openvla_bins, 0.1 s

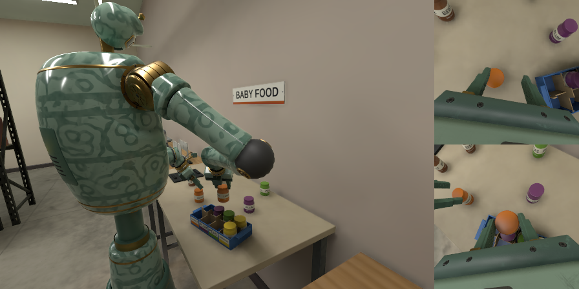R 24 181 895, 18 67 72, 97 1 -25, 46. L -96 209 1072, 59 74 33, 30 18 -94, 65. Base. Camera 1388, -5 -98 -21

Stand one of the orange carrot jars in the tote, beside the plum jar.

114 130 133 128 116 126 83 125 129 134 127 124 128 150 128 128 128
